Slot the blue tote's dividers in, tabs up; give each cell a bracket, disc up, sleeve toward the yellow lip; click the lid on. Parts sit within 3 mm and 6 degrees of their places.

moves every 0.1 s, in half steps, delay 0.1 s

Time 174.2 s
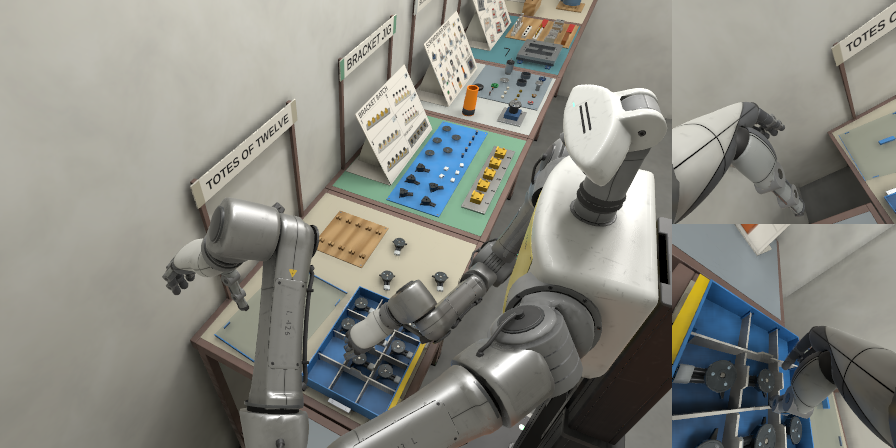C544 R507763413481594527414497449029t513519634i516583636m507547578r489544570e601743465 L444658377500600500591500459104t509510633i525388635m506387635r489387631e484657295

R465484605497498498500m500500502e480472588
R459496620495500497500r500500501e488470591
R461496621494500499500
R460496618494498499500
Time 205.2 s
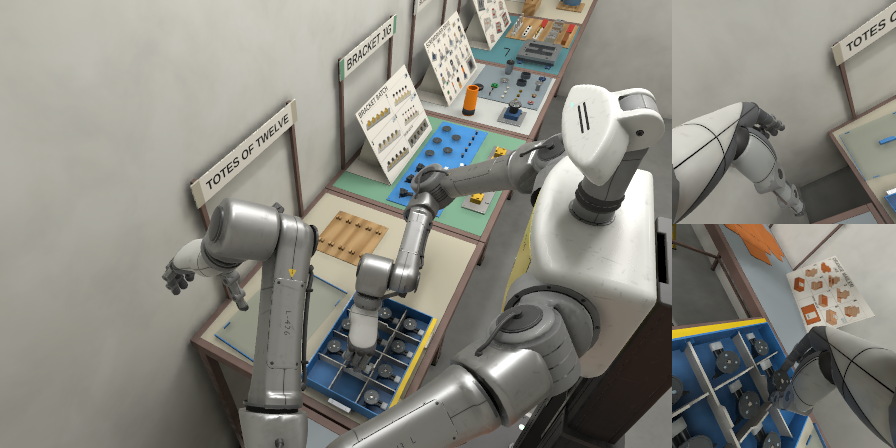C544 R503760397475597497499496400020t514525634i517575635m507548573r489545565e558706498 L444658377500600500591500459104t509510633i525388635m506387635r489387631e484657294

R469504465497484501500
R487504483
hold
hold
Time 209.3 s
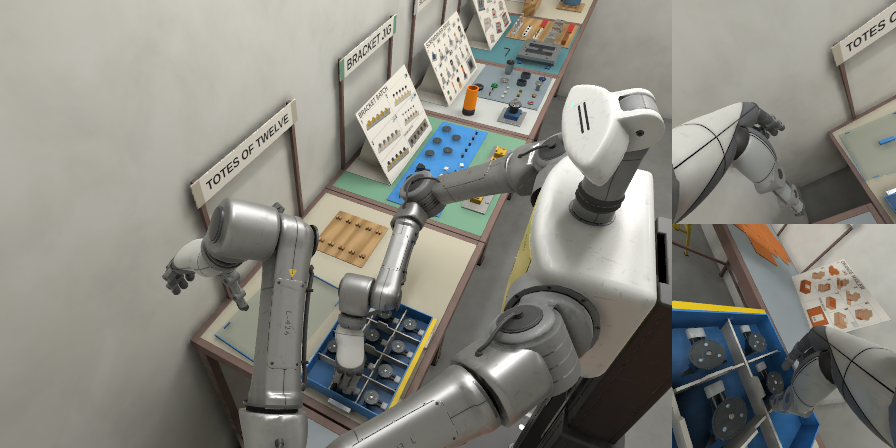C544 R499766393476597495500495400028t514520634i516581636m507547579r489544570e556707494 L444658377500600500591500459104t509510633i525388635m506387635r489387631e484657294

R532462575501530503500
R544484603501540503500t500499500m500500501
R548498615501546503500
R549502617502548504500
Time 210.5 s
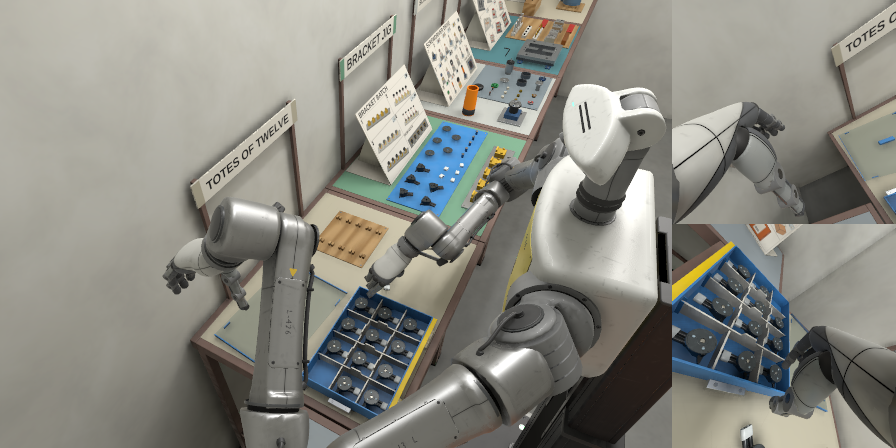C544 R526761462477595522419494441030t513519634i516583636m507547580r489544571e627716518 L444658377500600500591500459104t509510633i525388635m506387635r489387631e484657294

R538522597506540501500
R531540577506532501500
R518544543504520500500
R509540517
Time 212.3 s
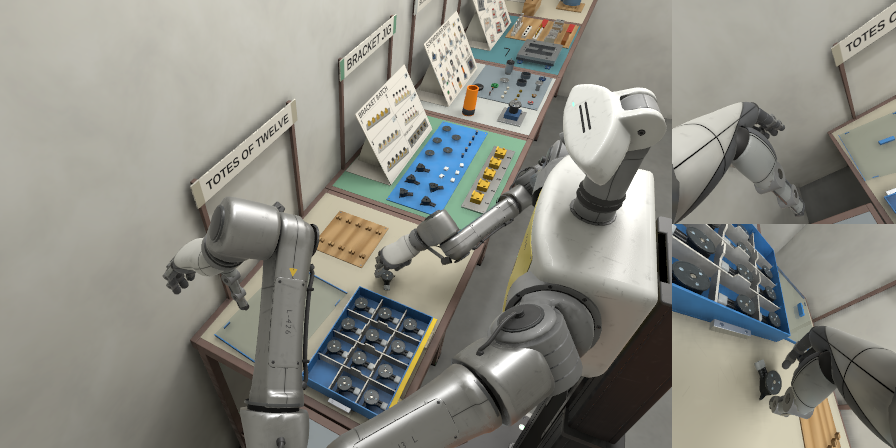C544 R532770478483594530408495462030t513519634i516583636m507547580r489544571e641718513 L444658377500600500591500459104t509510633i525388635m506387635r489387631e484657294

Rt501502500i500498500
R502508501t500504500i500496500m500500499
R500516500502502501500t500506499i500495499m500500497r500500497
R501518498t500501500i500499500m500500501r500499500
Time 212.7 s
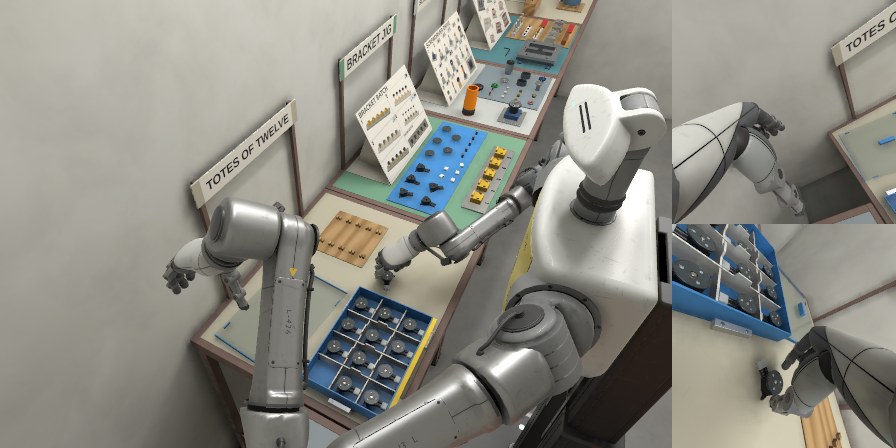C544 R532772478483594530408496462025t514522634i517580635m507547579r489544570e641719512 L444658377500600500591500459104t509510633i525388635m506387635r489387631e484657294

R501514498t500498500m500500501
R503508499r500500502
hold
R503500499
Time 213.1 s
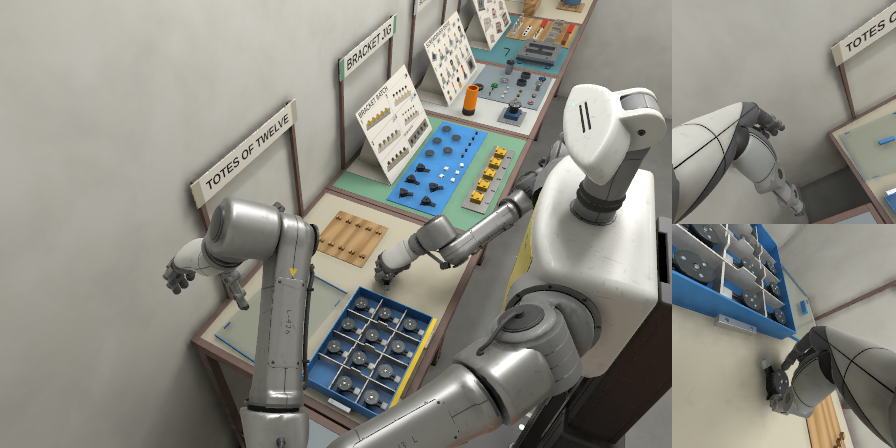C544 R532774478483594530407495462027t514521634i517580636m507547580r489544572e641720511 L444658377500600500591500459104t509510633i525388635m506387635r489387631e484657294

Rt500502500i499498500
Rt501505500i500495500
Ri500494500
Rt501504500i500494500
Rt500499500i500498500
Rt500504499i500495498m500500499r500500498
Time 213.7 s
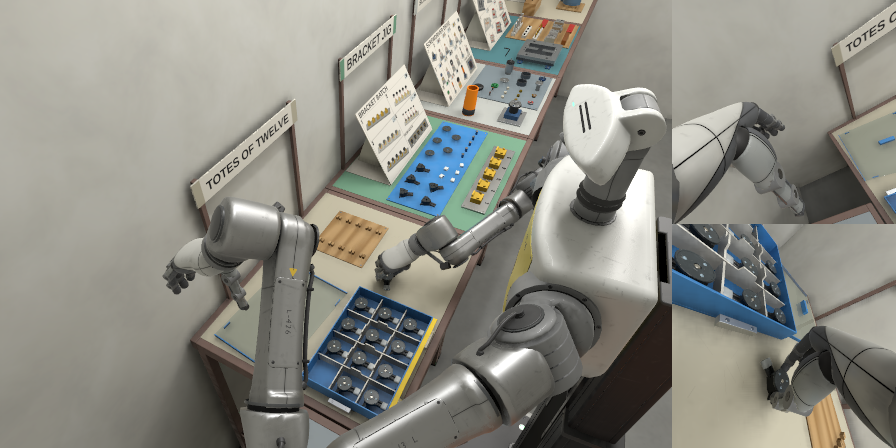C544 R532774478483594530407495462021t514524634i516576636m507547580r489544572e641720510 L444658377500600500591500459104t509510633i525388635m506387635r489387631e484657294

Rt500505499m500500497r500500497
Rt500506499i500495499m500500496r500500497
Rt500506499r500500497
Rm500500497r500500497
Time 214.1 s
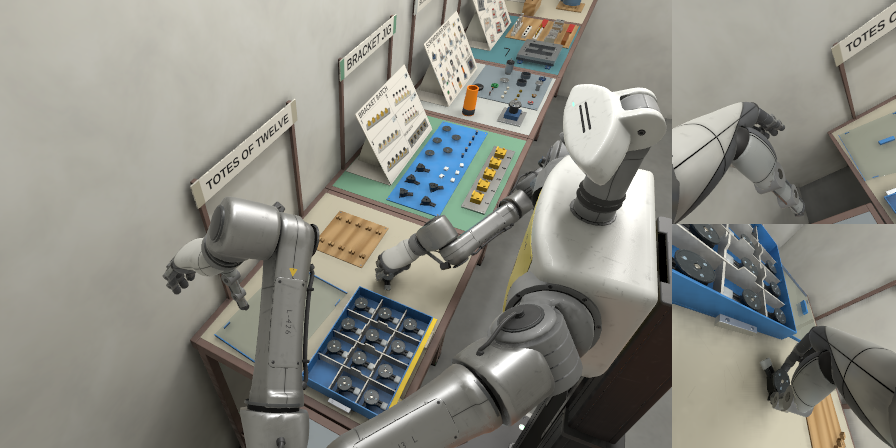C544 R532774478483594530407495462020t514524634i516575635m507547576r489544568e641720510 L444658377500600500591500459104t509510633i525388635m506387635r489387631e484657294

Rt500505499m500500497
R502494501t500505499r500501498
R502476501
R499454497
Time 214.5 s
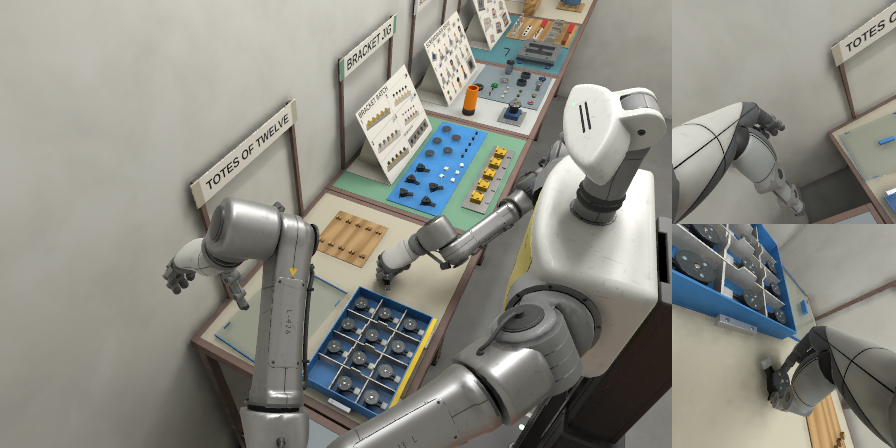C544 R532774478483594531407496462020t514525634i516575635m507547573r489544565e641719511 L444658377500600500591500459104t509510633i525388635m506387635r489387631e484657294

R491432483500494500500
R481426465500486500500
R460450434500470500500
R442480405498458499500
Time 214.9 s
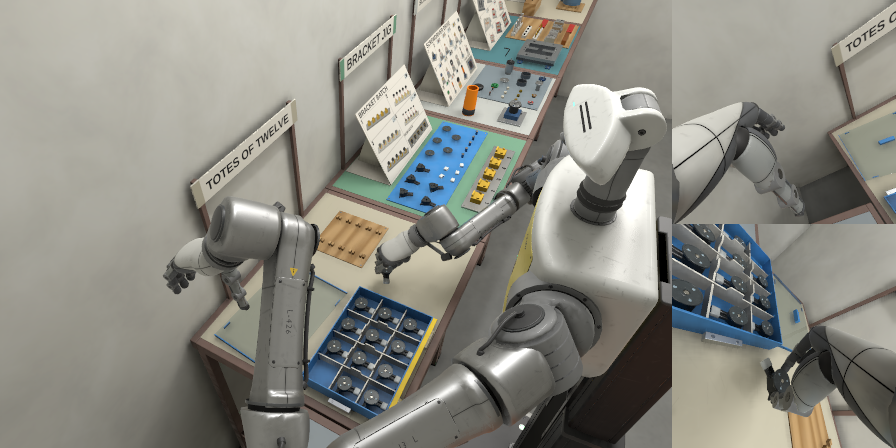C544 R529761473481594529410495456020t514525634i516575635m507547573r489545565e632717516 L444658377500600500591500459104t509510633i525388635m506387635r489387631e484657294

R433496390498452499500
R430498386498448499500t500505499i501495499
R430498386498448499500t500505499
R430498386497448501500t500505499
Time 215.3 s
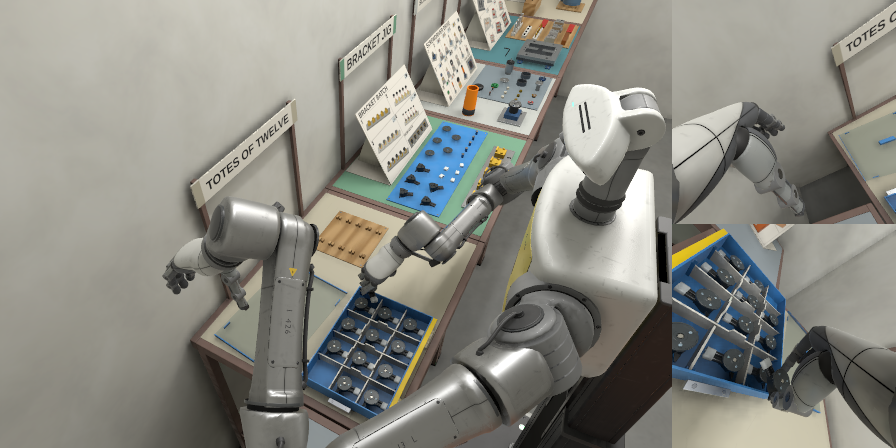C544 R514760450472594521431496428020t514525634i516575635m507547573r489545565e607718515 L444658377500600500591500459104t509510633i525388635m506387635r489387631e484657294

R431498385497448501500t500505499
R430496386497448501500t499505499
R429496388497450501500t499505499
R429498388498450499500t499505499
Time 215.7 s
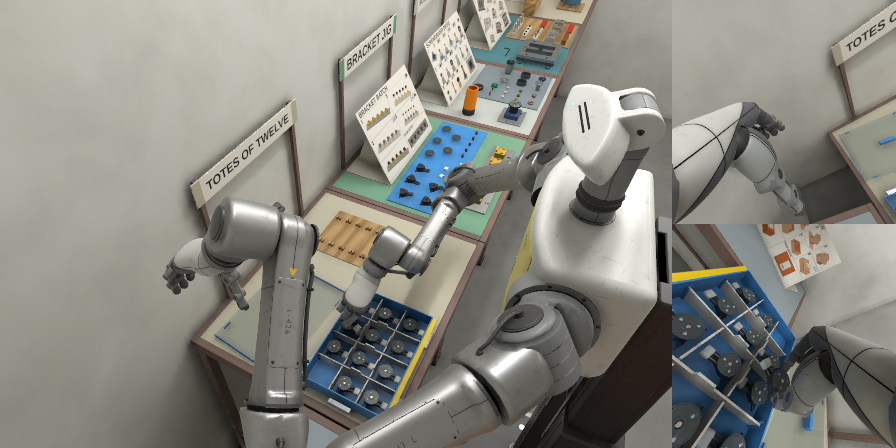C544 R499760426467594510462496408020t514525634i516575635m507547573r489545565e578712509 L444658377500600500591500459104t509510633i525388635m506387635r489387631e484657294

R432498395498452499500t499505499
R440496406497456501500t499505499
R458500431497468501500t499505499
R474504457497480501500t499505499
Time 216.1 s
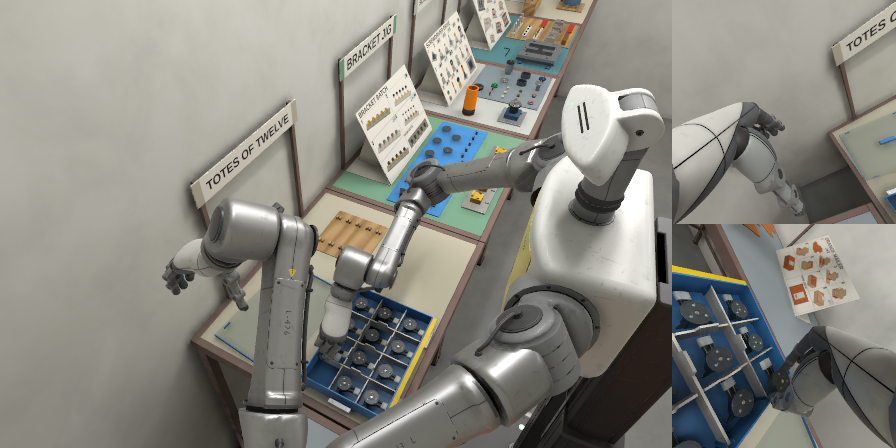C544 R485760405465594499493496400020t514525634i516575635m507547573r489545565e553700498 L444658377500600500591500459104t509510633i525388635m506387635r489387631e484657294

R490504482t499505499
Rt499505499
Rt499505499
Rt499505499
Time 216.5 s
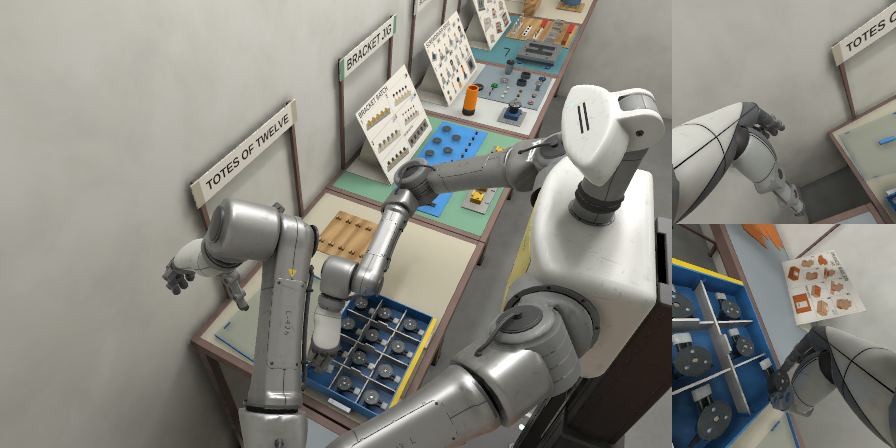C544 R483761401466594496499495400020t514524634i516575635m507547573r489545565e551699496 L444658377500600500591500459104t509510633i525388635m506387635r489387631e484657294

Rt499505499
Rt499505499
Rt499505499
Rt499506499
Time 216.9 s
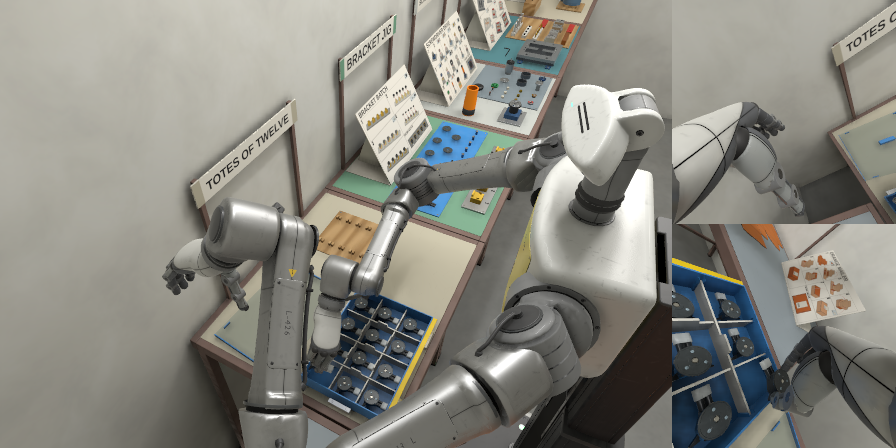C544 R482761401466594496499495400020t514525634i516575635m507547573r489545565e551699496 L444658377500600500591500459104t509510633i525388635m506387635r489387631e484657294

Rt499506499
Rt499505499
Rt499505499
R503498499t499505499
Rt499505499
R504498500t499505499
Rt499505499
Rt499505499
Rt499505499
Rt499505499
R503502499501504498500t499506499
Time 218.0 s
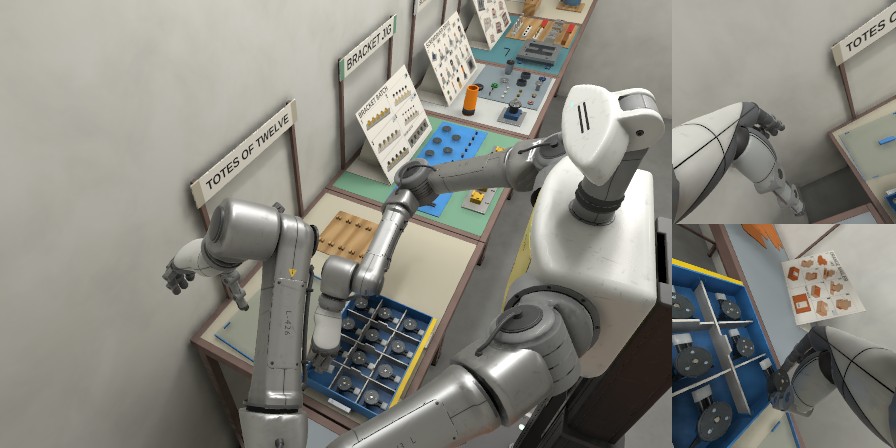C544 R483761401466594496499495400020t514525634i516575635m507547573r489545565e551699496 L444658377500600500591500459104t509510633i525388635m506387635r489387631e484657294

R503506499500510496500t499506499
R503510499499512495500t499505499
R503514502t499505499
R504522500t499505499
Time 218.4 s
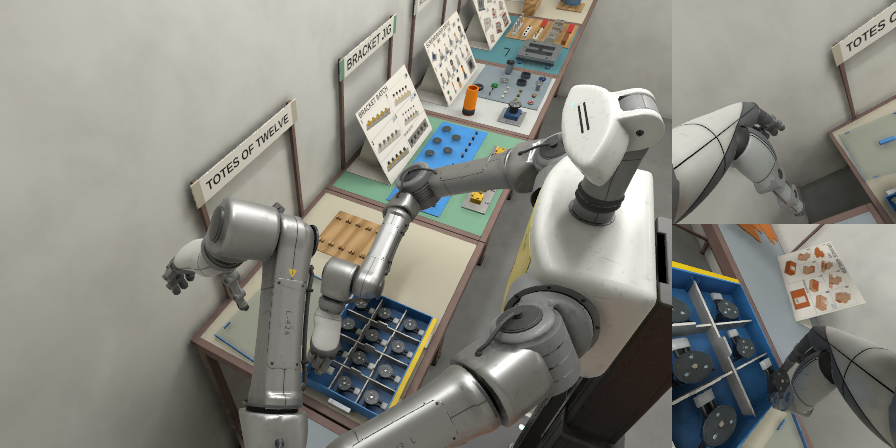C544 R483764401469595498492495400020t514525634i516575635m507547573r489545565e552702494 L444658377500600500591500459104t509510633i525388635m506387635r489387631e484657294

R503530499t499505499
R503534499t499505499
R502530501t499505499
R503524502t499506499
